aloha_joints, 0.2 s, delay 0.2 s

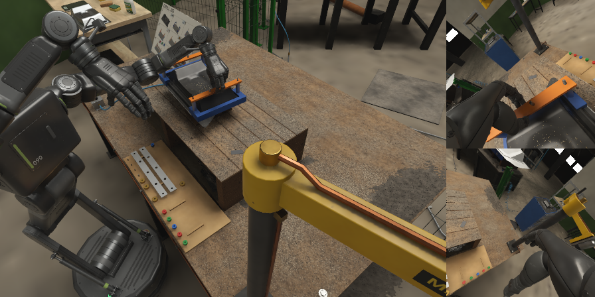R joints 130 3 -80 71 -90 101 -111, 431 71 638, 0 0 -100, 100 0 0, 96, tips 15 -12 123, 21 106 124, 4 106 125, -13 107 122, -28 104 102. L joints 60 61 -16 61 82 -98 -49, 478 545 383, 1 -1 -100, -78 63 -2, 23, tips 15 -27 124, 22 -64 125, 6 -64 125, -10 -43 56, -22 -42 51. Torso joints 377. Base. Camera 885 -399 1090, -27 63 -73, 94 33 -5
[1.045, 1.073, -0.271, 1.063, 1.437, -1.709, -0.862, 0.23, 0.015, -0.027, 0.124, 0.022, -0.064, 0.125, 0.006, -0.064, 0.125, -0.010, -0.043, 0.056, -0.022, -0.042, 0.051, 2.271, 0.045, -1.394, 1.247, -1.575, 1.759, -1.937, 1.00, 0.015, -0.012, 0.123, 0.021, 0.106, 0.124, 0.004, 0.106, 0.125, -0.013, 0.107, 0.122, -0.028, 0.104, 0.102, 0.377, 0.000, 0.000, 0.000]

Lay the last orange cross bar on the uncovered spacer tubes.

[1.031, 1.075, -0.267, 1.066, 1.441, -1.702, -0.865, 0.08, 0.017, -0.047, 0.119, 0.022, -0.054, 0.122, 0.006, -0.056, 0.122, -0.011, -0.043, 0.055, -0.022, -0.042, 0.051, 2.271, 0.045, -1.394, 1.247, -1.575, 1.759, -1.937, 1.00, 0.015, -0.012, 0.123, 0.021, 0.106, 0.124, 0.004, 0.106, 0.125, -0.013, 0.107, 0.122, -0.028, 0.104, 0.102, 0.377, 0.000, 0.000, 0.000]
